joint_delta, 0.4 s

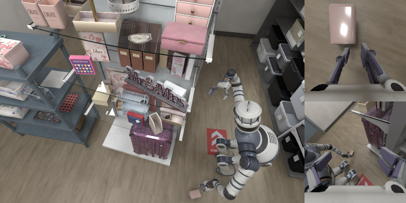R joints 170 91 108 116 142 86 14, 329 -250 872, 37 74 -56, 67 -63 -40, 120. L joints 59 42 78 73 -12 40 129, 263 313 81, 32 13 -94, 37 -93 0, 32. Torso joints 144. Camera 712 656 1972, 10 -57 -81, -98 -17 0

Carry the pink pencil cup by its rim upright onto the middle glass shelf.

R499501499501500499499500 L484397511282477387535500
